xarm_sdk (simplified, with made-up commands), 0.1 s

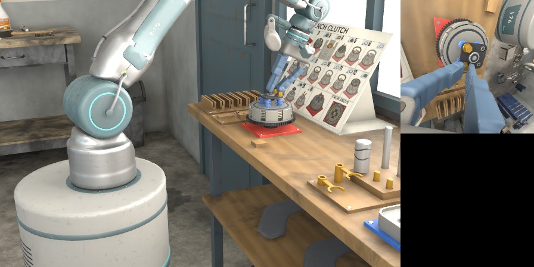R 568 69 105, -38 18 -91, -83 35 42, 8. Base. Camera -291 -1059 437, 46 83 -31, 87 -49 -3
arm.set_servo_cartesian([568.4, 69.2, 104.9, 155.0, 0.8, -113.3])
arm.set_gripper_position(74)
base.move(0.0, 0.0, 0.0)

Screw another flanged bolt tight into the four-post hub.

arm.set_servo_cartesian([568.4, 68.5, 97.8, 154.8, 0.7, -119.1])
arm.set_gripper_position(2)
